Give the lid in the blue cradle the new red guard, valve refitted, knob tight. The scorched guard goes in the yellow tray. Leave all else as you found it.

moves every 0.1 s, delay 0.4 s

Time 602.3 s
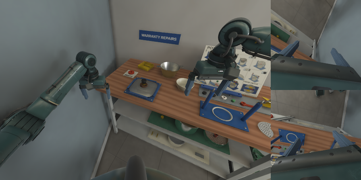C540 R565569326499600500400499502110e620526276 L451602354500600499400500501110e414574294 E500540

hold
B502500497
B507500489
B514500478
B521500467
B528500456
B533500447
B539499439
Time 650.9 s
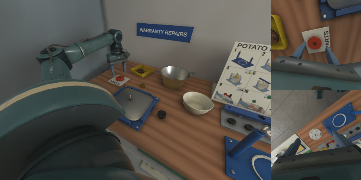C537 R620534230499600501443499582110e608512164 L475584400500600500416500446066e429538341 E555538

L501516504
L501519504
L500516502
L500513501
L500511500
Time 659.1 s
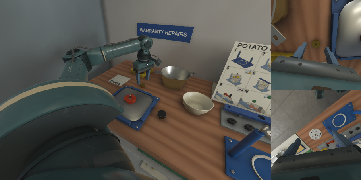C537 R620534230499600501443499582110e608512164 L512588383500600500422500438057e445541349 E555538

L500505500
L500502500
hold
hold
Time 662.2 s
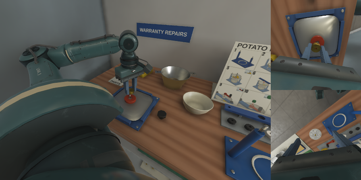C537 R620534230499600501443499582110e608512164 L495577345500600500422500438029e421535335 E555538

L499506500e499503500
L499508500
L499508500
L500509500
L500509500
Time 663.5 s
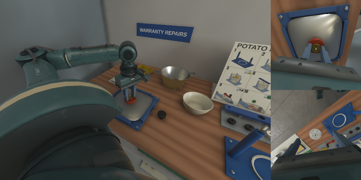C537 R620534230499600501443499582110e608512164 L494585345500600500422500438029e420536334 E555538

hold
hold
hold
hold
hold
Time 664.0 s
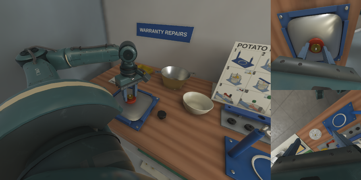C537 R620534230499600501443499582110e608512164 L494585345500600500422500438049e420536334 E555538

L500493500
L501486499
L505480497
L511477493
L524482486
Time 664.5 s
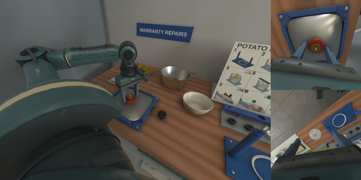C537 R620534230499600501443499582110e608512164 L494585345500600500422500438061e420536334 E555538

L535490479
L541496476
L542499475
L541501475
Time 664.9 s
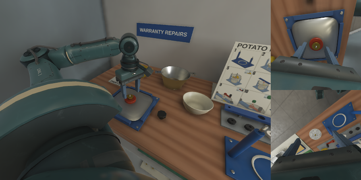C537 R620534230499600501443499582110e608512164 L496577343500600500422500438061e423536336 E555538

L539504476
L535511480e540504512
L527518484
L516520491
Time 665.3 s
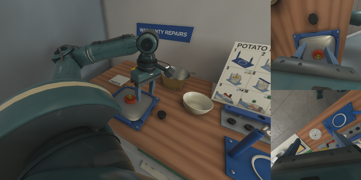C537 R620534230499600501443499582110e608512164 L513574334500600500422500438061e441539347 E555538

L506517496499500499500
L501510499
hold
hold
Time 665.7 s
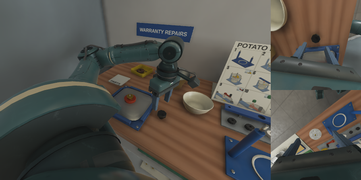C537 R620534230499600501443499582110e608512164 L527578325499600501422500438061e459541352 E555538

L500500500
L500501500
L500507500
L500513500
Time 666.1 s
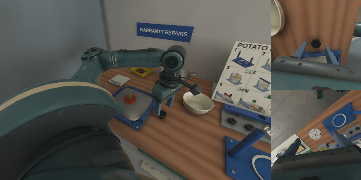C537 R620533230499600501443499582110e608512164 L529583324500600500422500438061e460542352 E555538

L500517500
L500517500
L499516500
L500513500
hold
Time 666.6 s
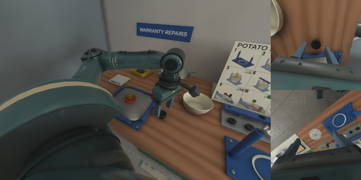C537 R620533230499600501443499582110e608512164 L529585324500600500422500438061e460543352 E555538

L500502500
hold
hold
L500500500500500500460
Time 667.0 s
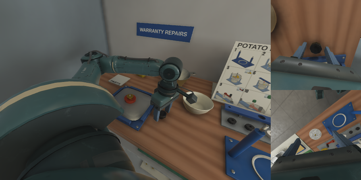C537 R620533230499600501443499582110e608512164 L529592324500600500422500438061e459545352 E555538

L500500500500500500460
L500500500500500500460
L500500500500500500460
L500500500500500500462
hold
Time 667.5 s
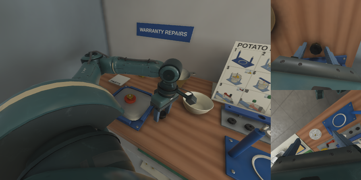C537 R620533230499600501443499582110e608512164 L528593324500600500422500438055e459545352 E555538

hold
hold
L500491500
L500480500
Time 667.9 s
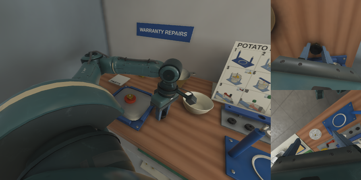C537 R620533230499600501443499582110e608512164 L528593324500600500422500438037e459545352 E555538

L500465501
L497456502500498500500
L484459509500490500500
L469470518500482501500
L458485525500476501500
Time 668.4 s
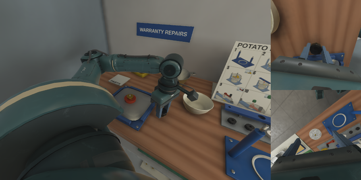C537 R620533230499600501443499582110e608512164 L528589324500600500422500438037e459544352 E555538

L454495527500474500500
L454500527500473500500
L455502527500473500500
L462508523500477501500
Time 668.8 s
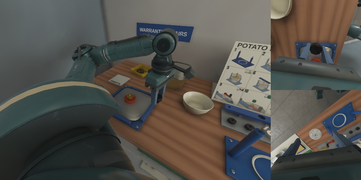C537 R620533230499600501443499582110e608512164 L520572329500600500434500425037e454539351 E555538

L469513518500482501500
L482514511500489500500
L493513504
L500511501
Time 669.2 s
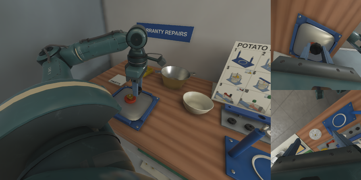C537 R620533230499600501443499582110e608512164 L501572341501600500468500405037e430537341 E555538

L501508501
L500505500
hold
hold
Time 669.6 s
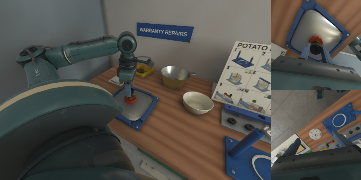C537 R620533230499600501443499582110e608512164 L494578345500600500481500402037e421536334 E555538

L500501499500523501500
L500501499500546501500
L500501499500557501500
L500501499501557501500e499502501
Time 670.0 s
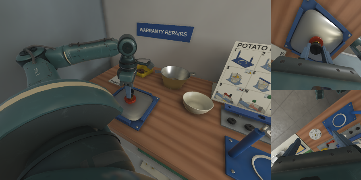C537 R620533230499600501443499582110e608512164 L494579345500600500481500402037e420535334 E555538

L500501500501557500500
L500501500501557500500
L500501500501557500500
L500501500501557500500
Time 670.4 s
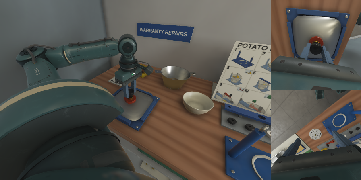C537 R620533230499600501443499582110e608512164 L494580345500600500427500432037e420535334 E555538

L500501499501557500500e501503501
L500501500501557500500
L500501500501558500500
L500501500501557500500
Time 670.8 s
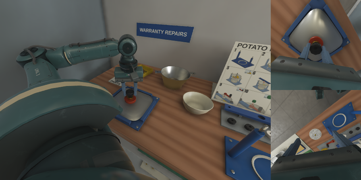C537 R620534230499600501443499582110e608512164 L494580345500600499400500507037e420536334 E555538

L500501499501557500500
L500501499502558500500
L500501499502558500500
L500501500502557500500
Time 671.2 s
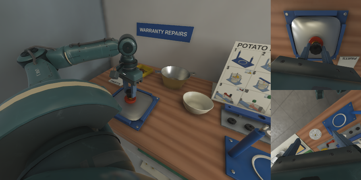C537 R620534230499600501443499582110e608512164 L494580345500600499438501578037e421536334 E555538

L500501500502557500500e499503501
L500501500502558500500
L500501500502558500500
L500501500502557499500
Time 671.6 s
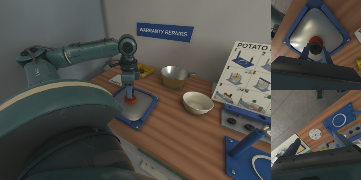C537 R620534230499600501443499582110e608512164 L494580345500600499505501600037e420536334 E555538

L500501500502557499500
L500501499502557499500
L500501499502558499500
L500501499501558499500e498502499
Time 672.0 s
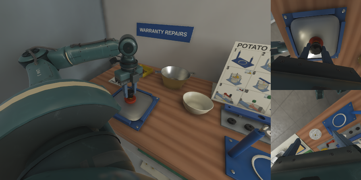C537 R620534230499600501443499582110e608512164 L494580345499600498577502564037e421537335 E555538

L500501500501557499500
L500501500500557499500
L500501500500557499500
L500501500500554499500
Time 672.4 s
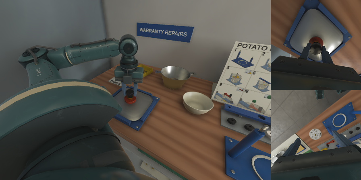C537 R620534230499600501443499582110e608512164 L494580345499600500597501477037e421536335 E555538

L500501500500534499500
L500501500500513499500
hold
hold
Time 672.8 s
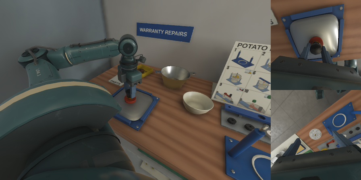C537 R620534230499600501443499582110e608512164 L494580345499600500549500413037e421537335 E555538

L500500500500501500511
L500499500500497500500
L500499500500477499500
L500500500499456499500e500502501
L500500500499446499500
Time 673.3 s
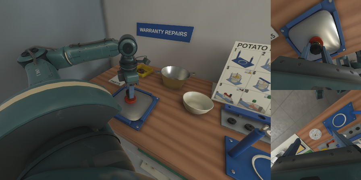C537 R620533230499600501443499582110e608512164 L494580345500600500531500405037e421536334 E555538

L501500500500443500500
L500500499500443500500
L500500500500443500500
L500500500499443499500
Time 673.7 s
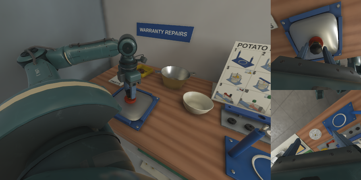C537 R620533230499600501443499582110e608512164 L494580345500600500559500419048e421537334 E555538

L500500500499443499500
L500500500500443500500e500501501
L500500500500443500500
L500500500500444500500
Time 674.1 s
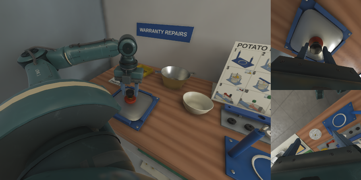C537 R620534230499600501443499582110e608512164 L494580345500600500599500489048e421536334 E555538

L500500500499443500500
L500501500499443499500
L500501500500443499500e500503501
L500500500500443500500
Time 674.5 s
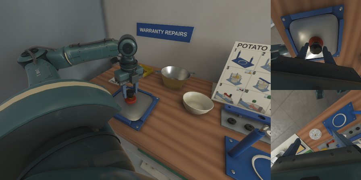C537 R620534230499600501443499582110e608512164 L494580345500600500581500558048e421536334 E555538

L500499500499444500500
L500500500499443499500
L500500500500443499500
L500500500500443500500
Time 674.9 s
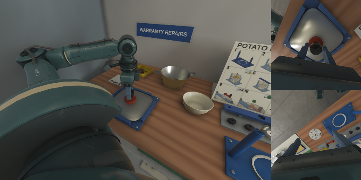C537 R620534230499600501443499582110e608512164 L494580345500600500501500600048e420536334 E555538

L500501500499443500500
L500501500499444499500
L500500500500444499500
L500500500500443500500e501503502
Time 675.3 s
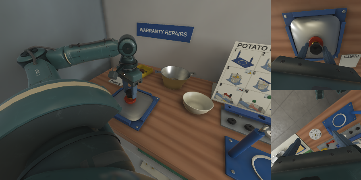C537 R620534230499600501443499582110e608512164 L494580345500600500427500569048e420536334 E555538

L500500500500443500500
L500500500500443499500
L500500500499443499500
L500500500499443499500
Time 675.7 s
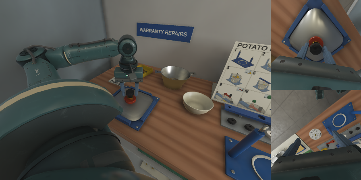C537 R620534230499600501443499582110e608512164 L494580345500600500400500493048e420535334 E555538

L500500500500446500500
L500500500500466500500
L500500500500487500500
hold
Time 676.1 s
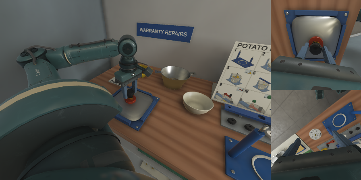C537 R620534230499600501443499582110e608512164 L494580345500600500430500428048e420536334 E555538

L500500500
L500500500500501500460
L500500500500500500460
L500500500500500500460
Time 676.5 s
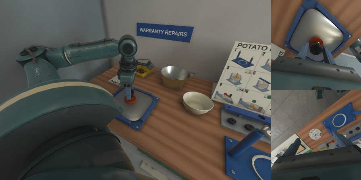C537 R620534230499600501443499582110e608512164 L494580345500600500484500401048e420535334 E555538

L500500500500500500461
L500500500500504500500
L500500500500523500500
L500500500500544500500
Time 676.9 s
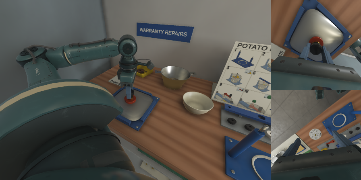C537 R620534230499600501443499582110e608512164 L494580345500600500485500401039e421535334 E555538

L500500500500555500500e500503501
L500500500501557501500
L500500500501557501500
L500500500501557501500
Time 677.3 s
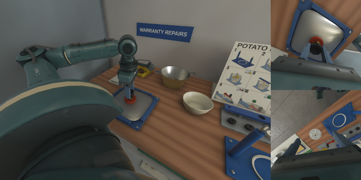C537 R620534230499600501443499582110e608512164 L494580345500600500463500407037e420535334 E555538

L500500500501557501500
L500500500501557501500
L500500500501557501500
L500500500501556501500e501503502
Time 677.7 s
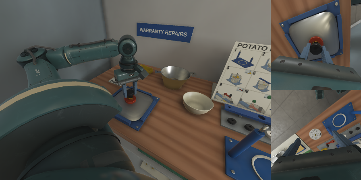C537 R620534230499600501443499582110e608512164 L494580345500600500406500465037e420536334 E555538

L500500500501557501500
L500500500502557501500
L500500500502557501500
L500500500502557500500
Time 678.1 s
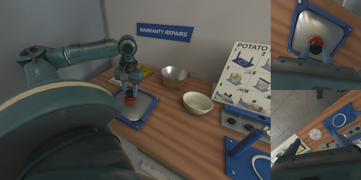C537 R620534230499600501443499582110e608512164 L494580345500600499411501545037e420536334 E555538

L500500500502557500500
L500500500502557500500
L500501500502557500500e499503501
L500501500502557500500
